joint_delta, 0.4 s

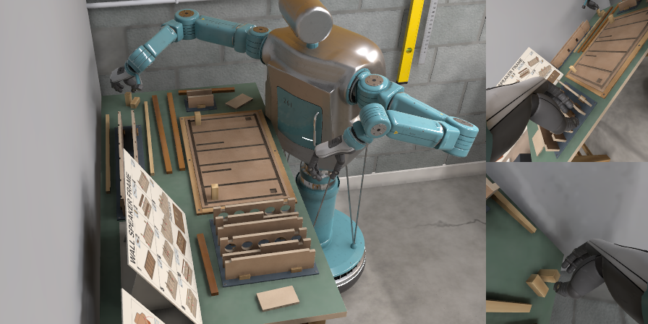R joints 106 79 -96 101 47 -102 65, 441 -587 67, -39 -26 -88, 55 -84 0, 32, tips 15 23 124, 21 70 125, 4 70 126. L joints 92 87 -57 120 111 -74 -15, 422 326 173, 0 0 -100, -64 76 0, 21, tips 15 -29 124, 21 -65 125, 4 -65 126. Torso joints 216. Base. Camera 1494 1064 1197, -56 -56 -61, -71 71 1

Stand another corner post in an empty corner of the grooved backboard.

R465498489498490535527501t500500500i500500500m500500500 L500500500500500500500499t500499499i500500500m500500500
